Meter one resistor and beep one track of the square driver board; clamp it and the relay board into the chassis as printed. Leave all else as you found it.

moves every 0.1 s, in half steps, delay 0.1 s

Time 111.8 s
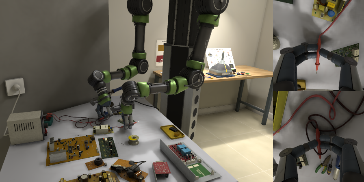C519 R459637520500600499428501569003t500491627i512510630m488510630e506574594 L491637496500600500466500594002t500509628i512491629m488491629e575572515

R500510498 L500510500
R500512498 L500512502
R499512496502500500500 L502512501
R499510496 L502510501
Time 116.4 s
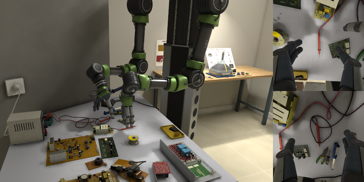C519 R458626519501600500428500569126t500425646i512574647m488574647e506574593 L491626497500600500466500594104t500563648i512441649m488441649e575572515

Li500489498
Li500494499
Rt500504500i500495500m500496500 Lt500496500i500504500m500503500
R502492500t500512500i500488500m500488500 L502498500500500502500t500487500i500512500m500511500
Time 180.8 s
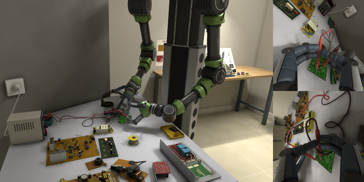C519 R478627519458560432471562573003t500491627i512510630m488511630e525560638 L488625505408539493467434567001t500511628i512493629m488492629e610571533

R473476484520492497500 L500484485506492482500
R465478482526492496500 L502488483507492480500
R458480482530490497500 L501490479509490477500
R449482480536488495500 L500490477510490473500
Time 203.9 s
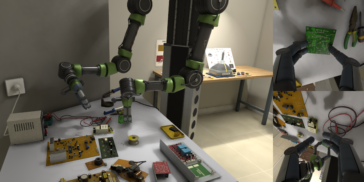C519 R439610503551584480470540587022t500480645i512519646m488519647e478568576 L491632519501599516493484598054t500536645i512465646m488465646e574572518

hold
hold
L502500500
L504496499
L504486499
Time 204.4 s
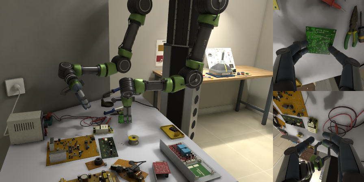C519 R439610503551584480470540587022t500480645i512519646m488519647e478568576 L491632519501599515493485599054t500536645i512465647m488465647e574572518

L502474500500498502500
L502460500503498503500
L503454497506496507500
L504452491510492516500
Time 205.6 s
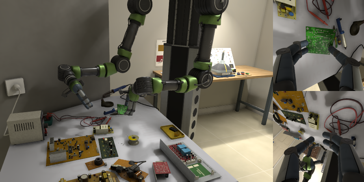C519 R442609504561576478476544586022t500480645i512519646m488519647e477568576 L491617514465588532484460590054t500536645i512465647m488465647e588574521

R534496518495500450500 L503470481524478539500
R534496518495500448500 L503472481524476539500
R535496518497500447500 L506476484524476537500
R536496520497502447500 L504478484524476537500
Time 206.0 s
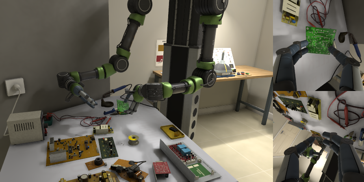C519 R447608507580556477489551585022t500480645i512519646m488519647e475567576 L490612511444573538483445582054t500536645i512465647m488465647e594574525

R536496520497502447500 L505480486524478537500
R540496521497502447500 L505480486524478539500
R544494520497500447500 L503480487524478539500
R551494522497500447500 L503482487524478539500
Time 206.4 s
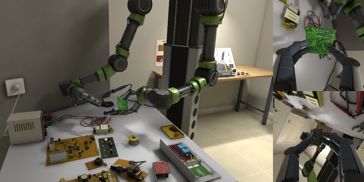C519 R453607509592531475505553585022t500480645i512519646m488519647e473566576 L490608508426555538487432572054t500536645i512465647m488465647e599573529

R557494523497500449500 L503482487524478539500
R562494524496502452500 L503482487524478539500
R565494519497502457500 L503482487524476539500
R565494510498500469500 L503482489524476539500
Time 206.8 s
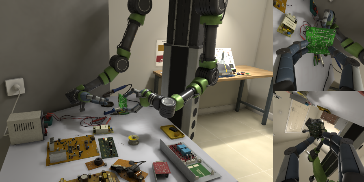C519 R461606513597504474520551584022t500480645i512519646m488519647e475567577 L490605506412533535494421561054t500536645i512465647m488465647e600573531

R562494501499500480500 L503484489524478537500
R552494495 L504486491520482530500
R540496494 L502490491514486523500
R524496496
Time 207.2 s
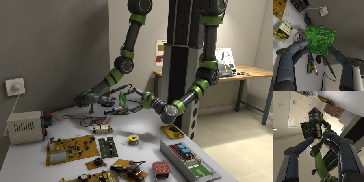C519 R470605513596493474526549583022t500480645i512519646m488519647e482570579 L490602504405512527503414551054t500536645i512465647m488465647e601573532

hold
L502498501501498504500
L502498501
L502498501
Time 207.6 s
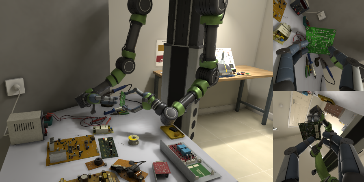C519 R472605512596493474526549583022t500480645i512519646m488519647e485571580 L490601504403507525506413549054t500536645i512465647m488465647e601573531

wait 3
R502500501
hold
hold
R510498498
R521496495500500502500
R537494491
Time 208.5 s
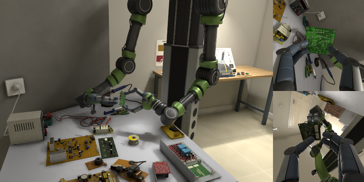C519 R473605512596493474526549583022t500480645i512519646m488519647e485571580 L490601504403507524506413549054t500536645i512465647m488465647e601573531

R548494488499500504500
R548492488
R545494489
R533496492
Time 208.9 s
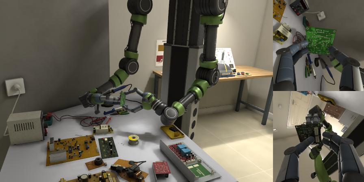C519 R480604510597495474525550583022t500480645i512519646m488519647e490572582 L490601504403507524506413549054t500536645i512465647m488465647e601573531

R523498494
R514498497
hold
Rt500498501
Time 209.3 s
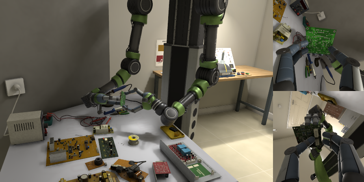C519 R483604509596495474525550583020t500482645i512519646m488519647e493572583 L490601504403507524506413549054t500536645i512465647m488465647e601573531

Rt500497501
Rt500496501
hold
Rt500497501i500497500m500496500
Rt500498501i500496501m500495500
Rt500499501m500495500
Ri500495500m500495500
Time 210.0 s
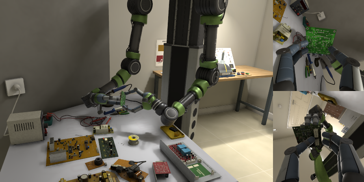C519 R483604509596495474525550583018t500482645i512517646m488517647e493572584 L491601503403507524506413549054t500536645i512465647m488465647e601573532

Ri500494500m500495500
Ri500494500m500495500
Ri500495500m500495500
Ri500494500m500495500
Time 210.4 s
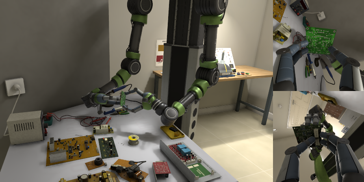C519 R483604509596495474525550583011t500483645i512511647m488511647e493572584 L491601504403507524506413549054t500536645i512465647m488465647e601573532

Ri500494500m500494500
Rt500504499i500496498m500497498
Rt500512495i500492495m500492495
Rt500519492i500488493m500488493
Ri500487493
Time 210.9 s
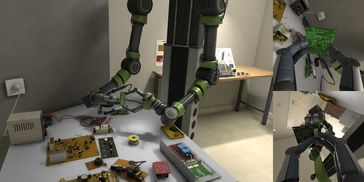C519 R483604509596495474525550583005t500485644i512507646m488507646e493572584 L490601504403507524506413549054t500536645i512465647m488465647e601573532

Ri500486493m500487494
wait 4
Lt500485497i500511498m500511498
Lt500495499i500503499m500503499
Lt500505500i500494500m500495500
Lt500509501i500491500m500491500
Lt500511501i500490500m500490500
Lt500510500i500494500m500493500
Li500498500m500498500
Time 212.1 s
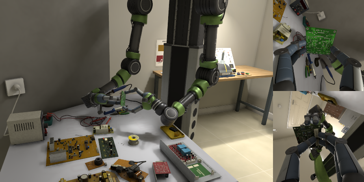C519 R483604509596495474525550583005t500485644i512507646m488507646e493572584 L490601504403507524506413549068t500543646i512458647m488458647e601573531

Lt500501500
Lt500498500
hold
Lt500498500
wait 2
L506498500
L518498498
L535496493
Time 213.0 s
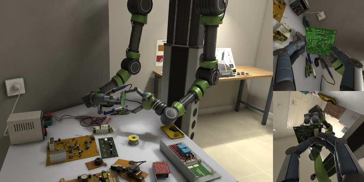C519 R483604509596495474525550583005t500485644i512507646m488507646e493572584 L490601504403507524506413549073t500545645i512456647m488456647e601573531

R502498501500500502500 L549498481499498494500
L560500466493498487500
R502498501501502510500 L558506452488496478500
R504496499501504520500 L547510441482494470500
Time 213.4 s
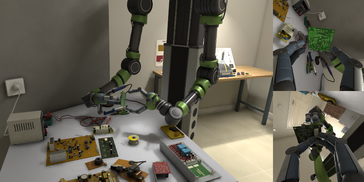C519 R483604509596495474525550583005t500485644i512507646m488507646e494573584 L496601501403509524504413550073t500545645i512456647m488456647e603572535

R506494499503506534500 L534514431480492462500
R506492499505506542500 L525516428477490458500
R508492498504508547500 L523518426477490456500
R508492498504508548500 L523518426475490457500
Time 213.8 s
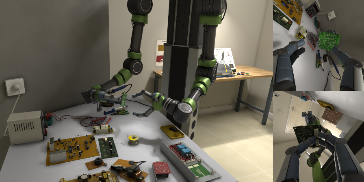C519 R484603509596509472519552583005t500485644i512507646m488507646e497573587 L503604491406528519487419558073t500545645i512456647m488456647e601572539

R510494498505508550500 L523518426475490457500
R510494498505508550500 L522518424475490457500
R510492498505508550500 L529516429477490456500
R512492497503508551500 L541516434476490454500
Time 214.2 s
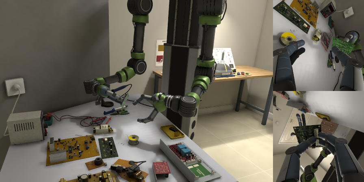C519 R485603508588535469509553584005t500485644i512507646m488507646e504574592 L506607480414551509467433566073t500545645i512456647m488456647e599572538

R511494495503508551500 L558514442476490454500
R515496494503510551500 L574514450478490454500
R520502491505510550500 L586512456478492454500
R527508485504510548500 L593512458478492454500
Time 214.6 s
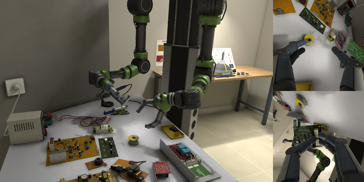C519 R486603507574558466498553585005t500485644i512507646m488507646e510574597 L514610469429570497450452572073t500545645i512456647m488456647e597572537

R534512479504508548500 L595512459478492454500
R537516476503508551500 L595512461480492454500
R541518475503508551500 L595512461480492454500
R541520475503508551500 L595512461480492454500
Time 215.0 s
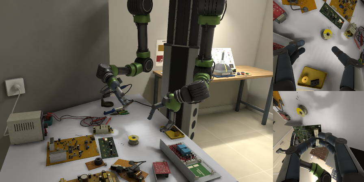C519 R490605504555576465488548587005t500485644i512507646m488507646e515573603 L529613462448584486437474573073t500545645i512456647m488456647e596572539

R541520475503508551500 L586512464481494457500
R541520475503508551500 L571510470483494465500
R541520475503510551500t500515493m500486493 L550506479487496474500
R541520475502510549500
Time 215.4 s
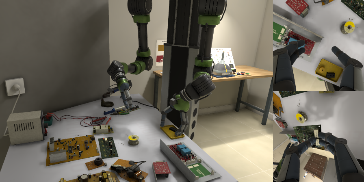C519 R496609500530589465479542589005t500485644i512507646m488507646e515571611 L543615456469592475431497573073t500545645i512456647m488456647e596572540

R538518478503508545500t500509496m500492496
R532514481502506539500t500508497i500493497m500493497 L504500499
R521510486501504527500t500495505i500504504m500504504
Rt500495505
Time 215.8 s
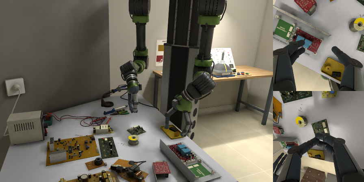C519 R501613496506594466474534590000t500494641i512500643m488500643e510571616 L547616455475593472430503572073t500545645i512456647m488456647e596572540

R505502497t500497504
Rt500502502
Rt500504500
Rt500503499i500498499m500498499
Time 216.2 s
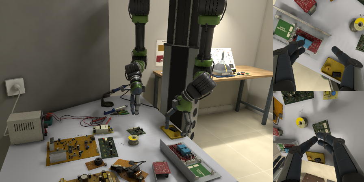C519 R502613495499594466473532591000t500490646i512504647m488504647e508571616 L547616455476593472430503572073t500545645i512456647m488456647e596572540

R500498502t500509495i500492496m500492496 L500498502
R500490502t500515492i500487494m500487494e500492500 L500490502e500492500
R500478502t500516491i500487493m500487493e500478500 L500478502e500478500
R500462502t500509496i500493497m500493497e500462500 L500462502e500462500
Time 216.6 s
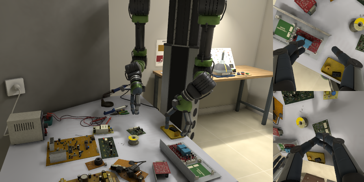C519 R502613495499594466473532591000t500495644i512501645m488501645e508571616 L546615455476593472430503572073t500545645i512456647m488456647e596572540

R500446502t500502499i500499499m500499499e500450500 L500446502e500450500
R500434502t500498501i500501501m500501501e500444498 L500432502e500444498
R500430502t500499500i500501500m500501500e500442498 L500430502e500442498
R500434502e500442498 L500434500e500442498
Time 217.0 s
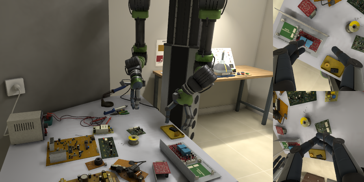C519 R502604495499594466473533591000t500494644i512502646m488502646e508564616 L546607455476593472430503572073t500545645i512456647m488456647e596565540

R500438502e500442500 L502440501e500442498
R500440500e500442500 L502440501e500442500
R500440500m500499500e500442500 L502440501e500442500
R500440500t500501500i500499500e500442500 L500440502e500442500
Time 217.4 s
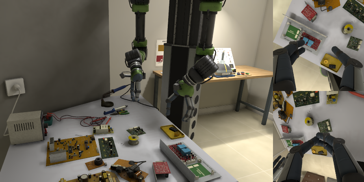C519 R502595495499594466473532591000t500494644i512503646m488503646e508555616 L547597455476593472430503572073t500545645i512456647m488456647e596556540

R502442501e500442500 L500442502e500442500
R502444501e500442500 L500442500e500442500
R502442501e500442500 L500442500e500442500
R500444502e500442500 L500444502e500442500
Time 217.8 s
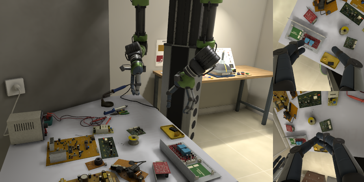C519 R502586495499594466473532591000t500494644i512503646m488503646e508546615 L547588455476593472430503572073t500545645i512456647m488456647e596547540

R500444502e500442500 L500444502e500442500
R500446502e500442500 L500446502e500442500
R500450502e500442500 L500450502e500442502
R500462502e500450500 L500462502e500450502
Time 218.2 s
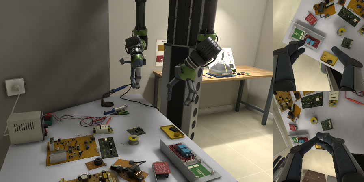C519 R502577495499594466473532591000t500494644i512503646m488503646e508537615 L546579455476593472430503572073t500545645i512456647m488456647e596538540

R500476502e500466500 L500476502e500466502
hold
hold
hold
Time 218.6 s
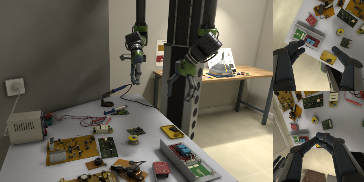C519 R502574495499594466473532591000t500494644i512503646m488503646e508531616 L546576455476593472431503572073t500545645i512456647m488456647e596532540

hold
B500503500
B501511500
B503523501
B505535501
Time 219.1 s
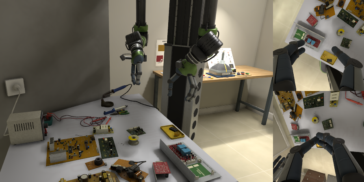C519 R504573494500594466473533590000t500494644i512503646m488503646e510531615 L548575454476593472430504572073t500545645i512456647m488456647e597532539

B506546502
B507555502
B508561503
B508563502
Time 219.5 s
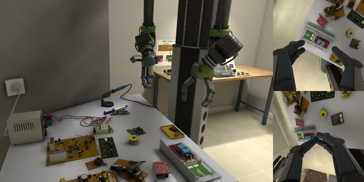C519 R518573478500594466472533590000t500494644i512503646m488503646e521531601 L562576438476593472430503571073t500545645i512456647m488456647e609532526

B508563502
B507561502
B507556503
B506549502
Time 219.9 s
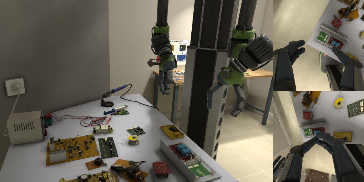C519 R537573459500594466472532590000t500494644i512503646m488503646e539531582 L581576419476593472430503571073t500545645i512456647m488456647e627532508

B505540502
B504529501
B502516501
hold
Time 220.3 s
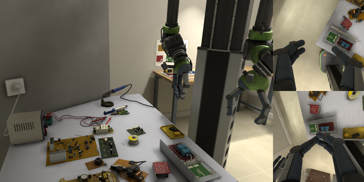C519 R548573447499594466471532590000t500494644i512503646m488503646e551531569 L593576408476593472429503571073t500545645i512456647m488456647e639532496

hold
hold
hold
hold
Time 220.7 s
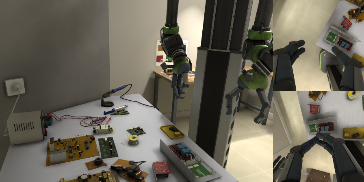C519 R547573449500594466471533590000t500494644i512503646m488503646e552531569 L592575409476593471429504571073t500545645i512456647m488456647e640532495

hold
hold
hold
hold
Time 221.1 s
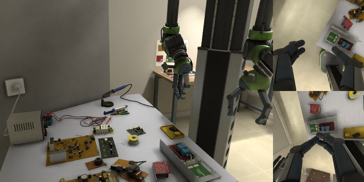C519 R548573448500594466471532590000t500494644i512503646m488503646e552531568 L593576408476593472429503571073t500545645i512456647m488456647e640532495

hold
R491510513502498500500t500500499i500500499m500500499
R481522521504496501500t500495500i500506500m500506500
R461544541509494502500t500489501i500513501m500513501
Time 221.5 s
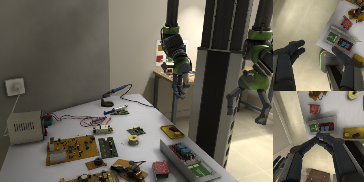C519 R547574448500594466471532590000t500493644i512503646m488503646e552531568 L592576408476593472429503571073t500545645i512456647m488456647e640532495

R442562558511492501500t500488501i500515501m500515501
R429576572515490502500t500491501
R423582577515490502500
R421584580517488502500
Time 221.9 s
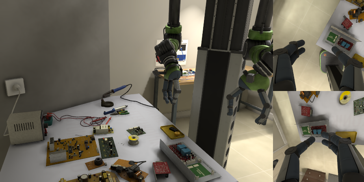C519 R538583457501596472467526591018t500482645i512517646m488517646e556530571 L592576408476593472429503571073t500545645i512456647m488456647e640532495

R421586580515488502500
R421586580517488502500
R421586580517488502500
R421586580517488502500
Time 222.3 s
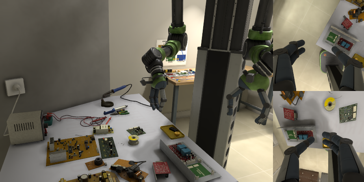C519 R526597470501598481461518590020t500481645i512518647m488518646e563530569 L592576408476593472429503571073t500545645i512456647m488456647e640532495

R419586580517488502500
R419586580517488504500
R419586578517488504500
R421584580517488504500
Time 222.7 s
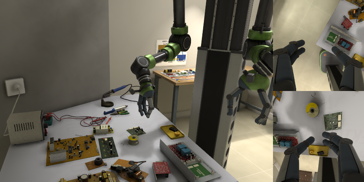C519 R513611482501599490455510589020t500481645i512518647m488518646e565531561 L592576408476593472429503571073t500545645i512456647m488456647e640532495

R425582577515488502500
R438568565513490503500
R455552549511494501500
R472530530
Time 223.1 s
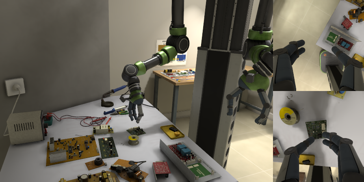C519 R502623493501600497450503586020t500481645i512518647m488518646e560533553 L592576408476593472429503571073t500545645i512456647m488456647e640532495

R486514516504498501500
R496504507
hold
hold
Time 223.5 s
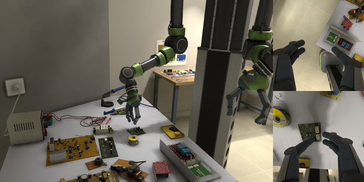C519 R499626496500600500448501586020t500481645i512518647m488518646e558533551 L592576408476593472429503571073t500545645i512456647m488456647e640532495

hold
R500508502
R500518502
R501532504500502500500
R501538504
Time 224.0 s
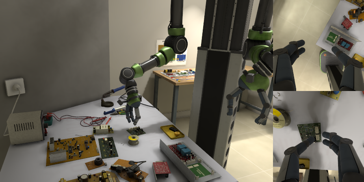C519 R499627496500600500448500586020t500481645i512518647m488518646e557533550 L592576408476593472429503571073t500545645i512456647m488456647e640532495

R503536503
R502530501
R502520500
R500514500
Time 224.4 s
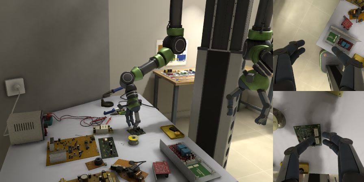C519 R499633496500600500449500586020t500481645i512518647m488518646e555533549 L592576408476593472429503571073t500545645i512456647m488456647e640532495

R500508502
hold
hold
hold
Ri500495500m500495500
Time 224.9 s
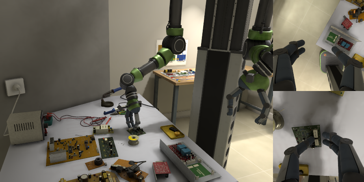C519 R499634496500600500449500586020t500481645i512518647m488518646e554534548 L592576408476593472429503571073t500545645i512456647m488456647e640532495

R502500501
R502500501500500502500i500495500
Ri500495500m500495500
Ri500495500m500495500
Ri500495500m500495500
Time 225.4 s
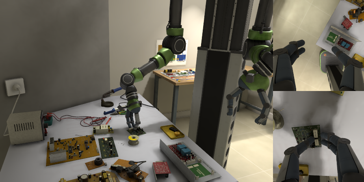C519 R499634496500600500449500586015t500481645i512513647m488513647e554534549 L592576408476593472429503571073t500545645i512456647m488456647e640532495

Ri500495500m500495500
Ri500495500m500495500
Ri500499500m500499500
Rt500505498i500497498m500497498
